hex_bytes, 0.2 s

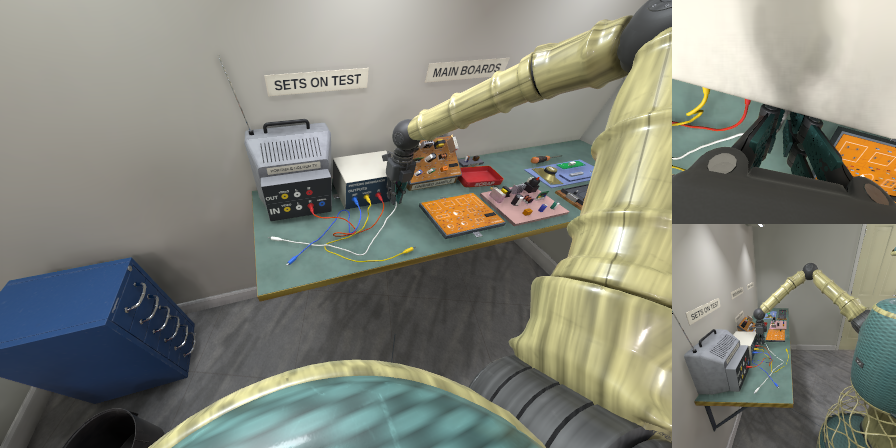R 213 556 704, 0 100 -1, 96 0 26, 10. Camera 614, 0 70 71, 100 0 0

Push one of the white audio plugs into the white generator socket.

8407FA7FD800800800FF4
